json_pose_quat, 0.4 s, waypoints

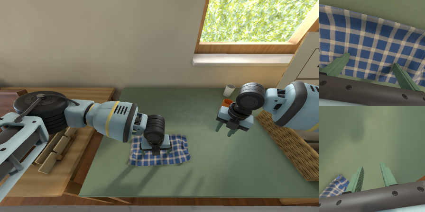R 456 -296 102, 0 -1 -100, -51 -86 1, 40. L 396 16 14, 1 0 -100, 5 -100 0, 105. Base. Head 0 45. Camera 188 0 531, 71 0 -70, 0 -100 0
{"right": {"position": [0.456, -0.296, 0.102], "rotation": [0.004, 0.964, -0.267, -0.001], "gripper": 0.040}, "left": {"position": [0.396, 0.016, 0.014], "rotation": [0.000, 1.000, 0.027, 0.005], "gripper": 0.105}, "base": [0.000, 0.000, 0.000], "head": [0.001, 0.779]}

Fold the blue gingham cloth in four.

{"left": {"position": [0.367, 0.015, 0.012], "rotation": [0.000, 1.000, 0.021, 0.002]}, "head": [0.004, 0.778]}
